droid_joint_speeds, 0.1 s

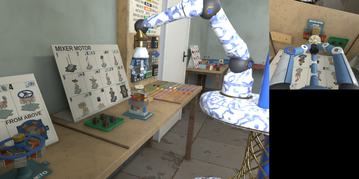R joints -53 38 -43 83 26 70 -62, 529 219 232, 0 0 -100, 36 93 0, 22, tips 0 -19 146, 17 9 146, -17 10 146. Torso joints 554. Base. Camera 49 1142 412, 47 -85 -25, -87 -49 3

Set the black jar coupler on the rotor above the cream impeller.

[0.02, -0.03, 0.01, 0.03, 0.01, -0.01, -0.02, 0.95, 0.000, 0.000, 0.000, 0.000, 0.000, 0.000, 0.000, 0.000, 0.000, 0.000, 0.000, 0.000, 0.00]
